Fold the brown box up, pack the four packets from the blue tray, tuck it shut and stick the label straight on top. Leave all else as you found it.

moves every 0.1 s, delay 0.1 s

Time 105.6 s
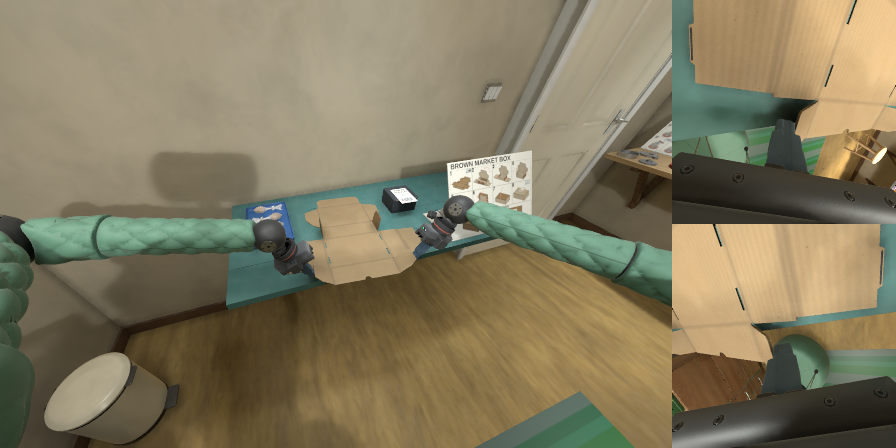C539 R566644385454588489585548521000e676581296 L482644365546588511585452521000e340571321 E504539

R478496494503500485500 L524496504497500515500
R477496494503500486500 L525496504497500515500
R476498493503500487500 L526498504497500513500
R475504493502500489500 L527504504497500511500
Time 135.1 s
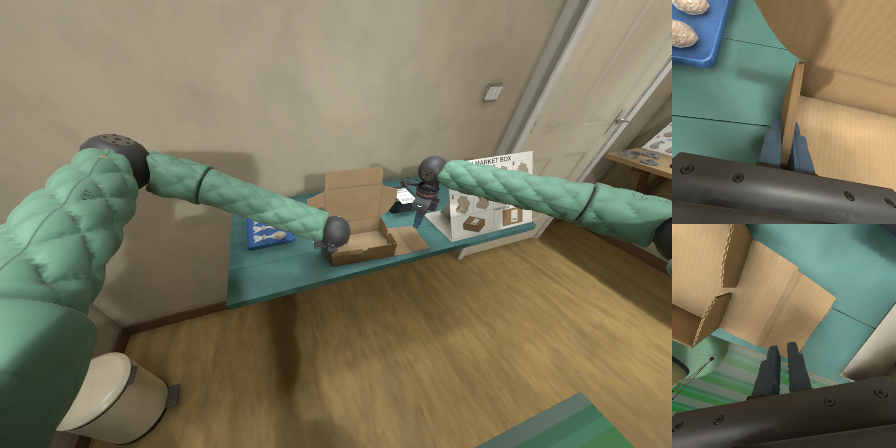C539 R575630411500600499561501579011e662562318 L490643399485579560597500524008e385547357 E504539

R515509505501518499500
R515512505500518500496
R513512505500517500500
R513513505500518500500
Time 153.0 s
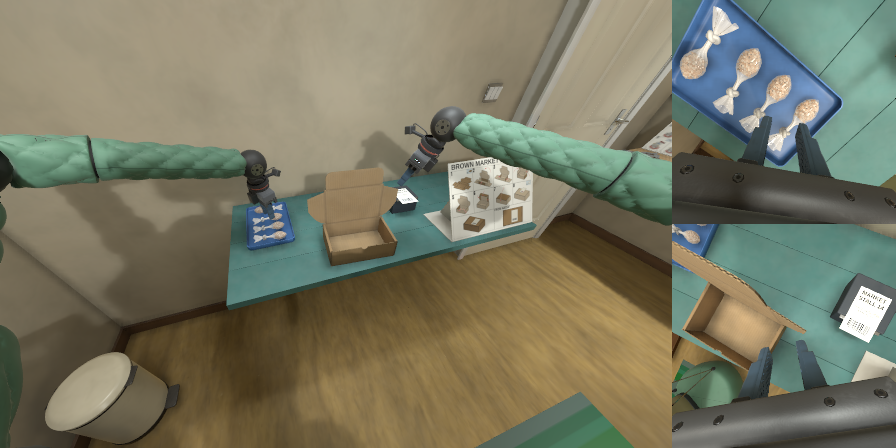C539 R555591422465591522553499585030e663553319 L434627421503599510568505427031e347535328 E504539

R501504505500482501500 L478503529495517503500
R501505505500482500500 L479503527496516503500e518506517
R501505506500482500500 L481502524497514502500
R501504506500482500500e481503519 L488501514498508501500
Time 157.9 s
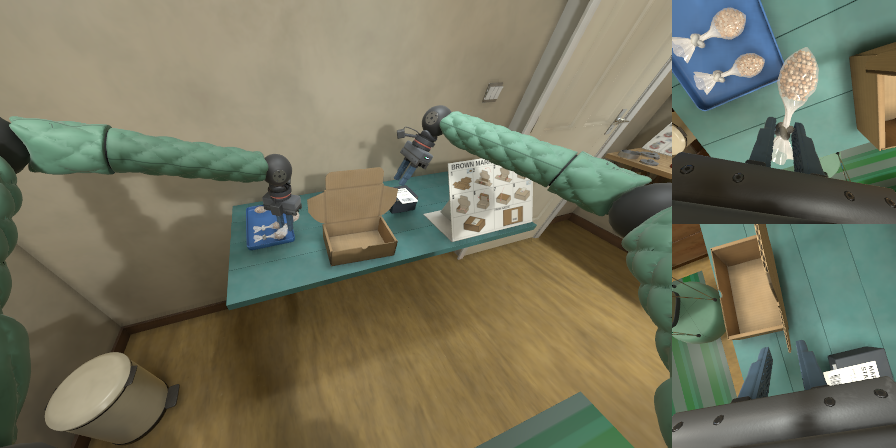C539 R554596430460591490476500597030e649558331 L458623395500600501597501474021e355528334 E504539

L541500478499484500500
L546501485500485500500
L550502494500488500500e540501527
L552502502500492500500e545501528
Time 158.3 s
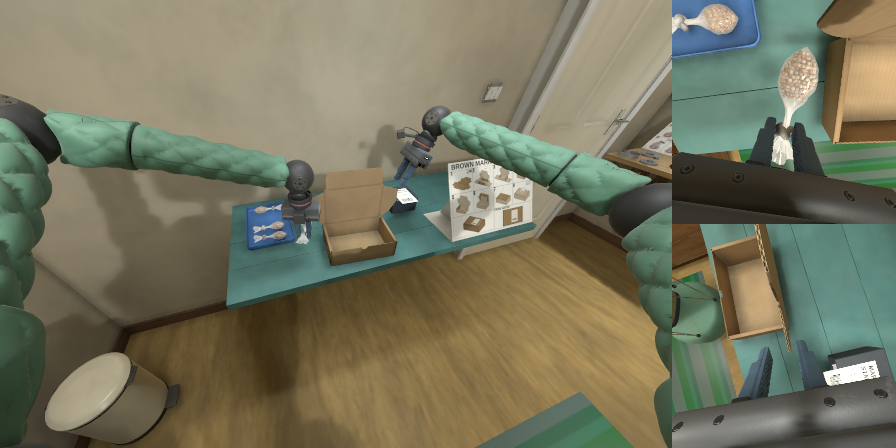C539 R554596430460591490476500597030e649558331 L478624386499600500600501502021e371526346 E504539

L551501508500494499500e544505525
L551501510501495499500e544507523
L549501511501495500500e544506521
L550501511500495500500e546508520
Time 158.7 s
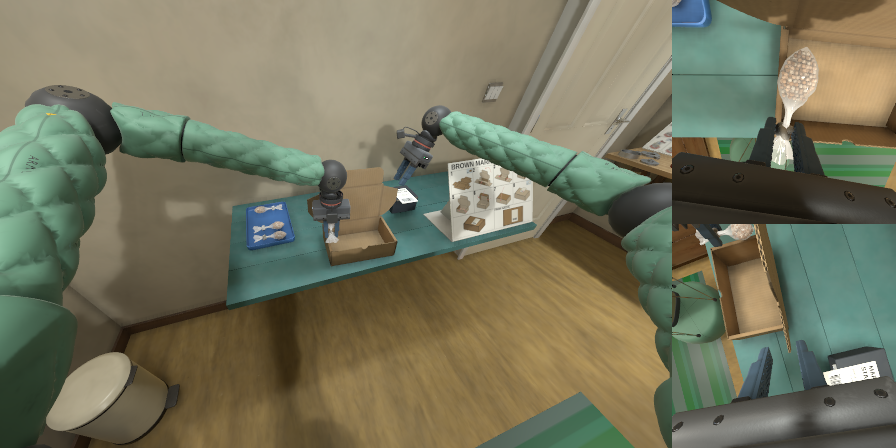C539 R554596430460591490476500597030e649558331 L500624390499600500599501512021e391525356 E504539

L552502511500495500500e546509518
L552502511501495499500e547511516
L551502511501495499500e547511514
L548506511501496500500
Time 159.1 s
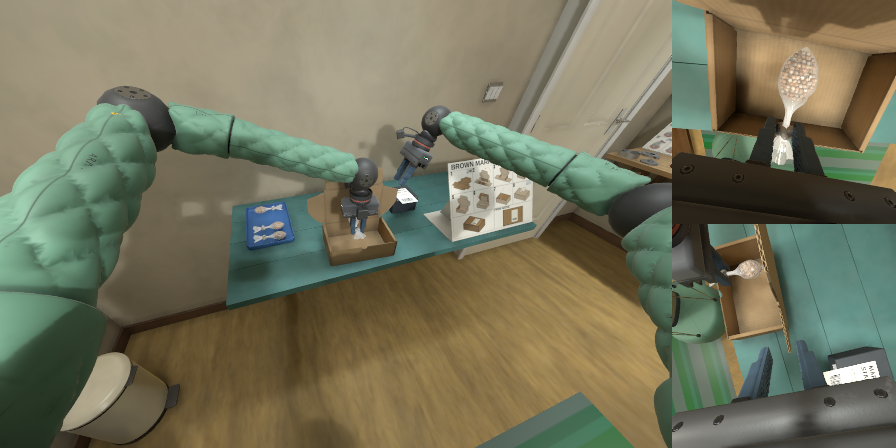C539 R554596430460591490476500597030e648558331 L520625395500600500598500518021e407527362 E504539

L536519511501497500500
L526533511
L513540508500499499500e518529506
L504539504
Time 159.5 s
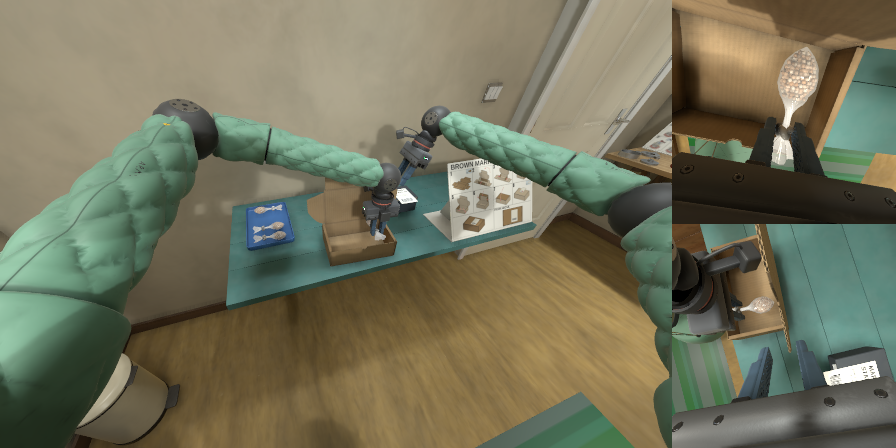C539 R554596430460591490476500597030e648558331 L536633401499600500597501523021e423534367 E504539

L500534501501500500500
L499528499501500500511
L500517499
hold
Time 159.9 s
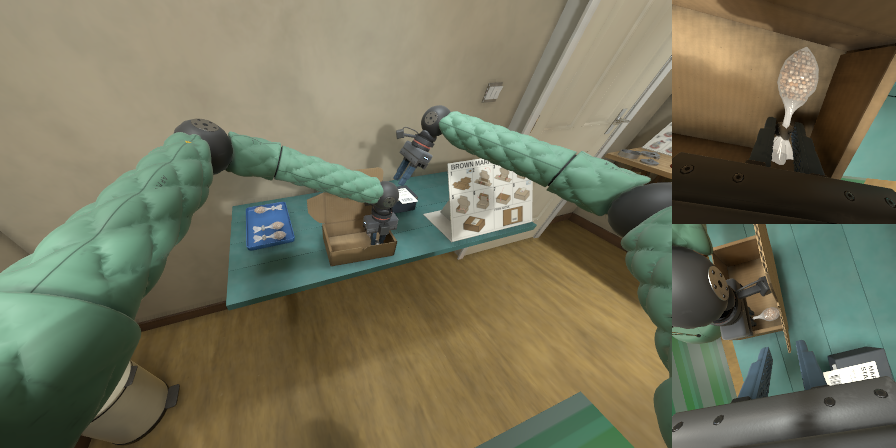C539 R554596430460591490476500597030e648558331 L537648402500600500597500524021e427543368 E504539

hold
hold
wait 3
L500501499
hold
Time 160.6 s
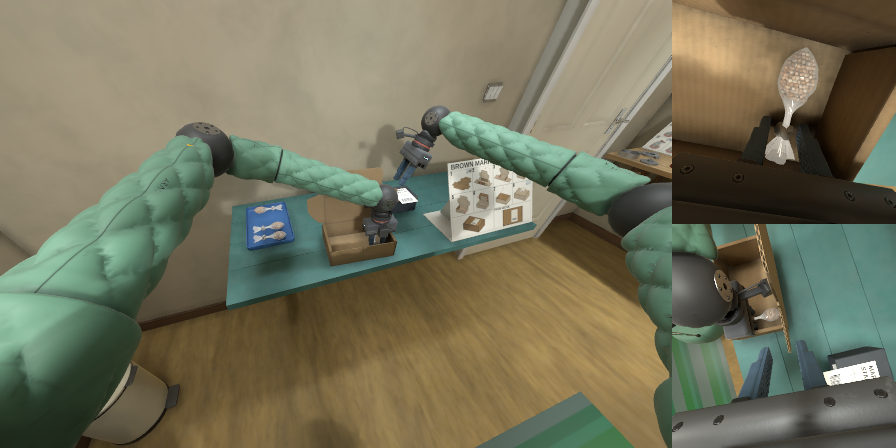C539 R554596430460591490476500597030e648558331 L537650402500600500597500524032e427544368 E504539

hold
hold
L501483499e501495500
L501465499e496483498
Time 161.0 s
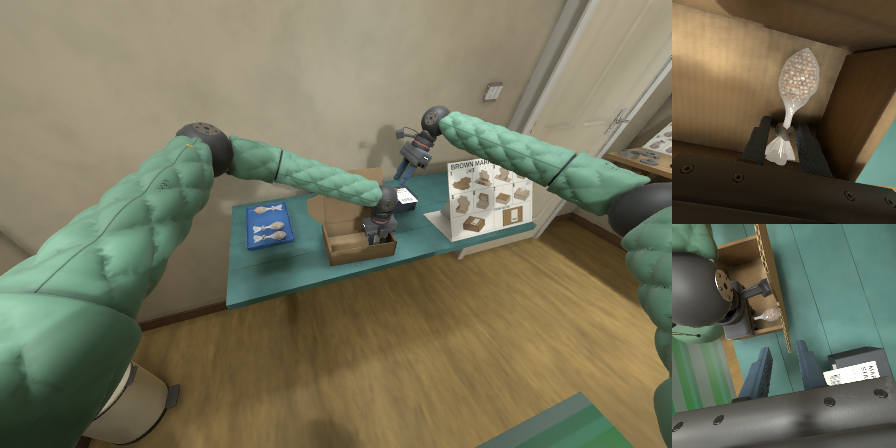C539 R554596430460591490476501597030e648558331 L537647402500600500597500524032e426542367 E504539

L500455499e493479497
L496453498e489479496
L480465493500503501500
L462482488500505501500
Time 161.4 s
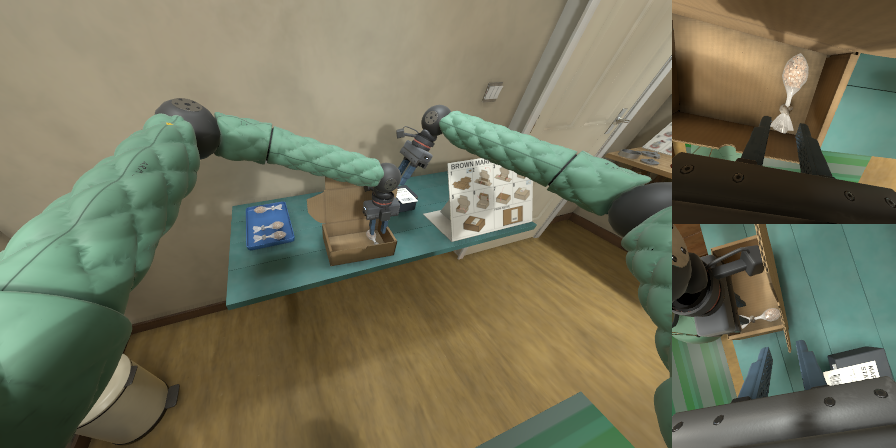C539 R554595430460591490476500597030e648558331 L535630401500600501597500523032e423532366 E504539

L453493486499505500500
L451497486499506500500e453499489
L450499485500506500500e455498487
L451499485500506501500e454500485
